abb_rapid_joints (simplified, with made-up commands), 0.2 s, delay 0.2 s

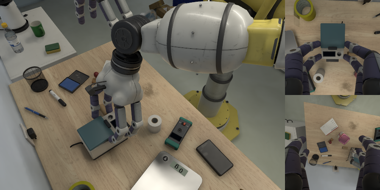R joints 127 6 -112 69 -50 89 126, 728 0 262, 0 0 -100, -34 94 0, 202, tips 29 -117 235, 29 116 235, -29 116 235, -29 -116 235. L joints 121 33 -121 94 -83 68 -22, 835 286 89, 33 7 -94, 19 -98 0, 89, tips 30 58 234, 29 -57 234, -29 -57 233, -29 58 233. Torso joints 557. Camera 898 695 742, -26 -57 -78, -90 43 -1
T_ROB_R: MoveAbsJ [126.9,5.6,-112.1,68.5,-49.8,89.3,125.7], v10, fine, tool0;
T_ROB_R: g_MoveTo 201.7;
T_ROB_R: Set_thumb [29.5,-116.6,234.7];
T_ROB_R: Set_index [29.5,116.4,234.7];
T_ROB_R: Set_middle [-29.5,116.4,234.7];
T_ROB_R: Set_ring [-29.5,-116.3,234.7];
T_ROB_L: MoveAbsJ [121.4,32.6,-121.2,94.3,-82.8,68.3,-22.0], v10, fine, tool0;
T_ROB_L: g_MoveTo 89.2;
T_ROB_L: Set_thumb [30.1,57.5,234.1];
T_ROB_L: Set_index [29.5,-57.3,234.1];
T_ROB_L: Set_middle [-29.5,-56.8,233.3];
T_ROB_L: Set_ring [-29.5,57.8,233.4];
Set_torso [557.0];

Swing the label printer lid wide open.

T_ROB_R: MoveAbsJ [126.8,5.5,-112.1,68.3,-49.8,89.4,125.6], v10, fine, tool0;
T_ROB_L: MoveAbsJ [124.1,33.9,-125.2,103.9,-97.3,62.3,-9.0], v200, fine, tool0;
T_ROB_L: g_MoveTo 74.2;
T_ROB_L: Set_thumb [29.5,29.9,228.5];
T_ROB_L: Set_index [29.5,-17.3,224.2];
T_ROB_L: Set_middle [-29.5,-17.1,224.2];
T_ROB_L: Set_ring [-29.5,17.2,224.4];
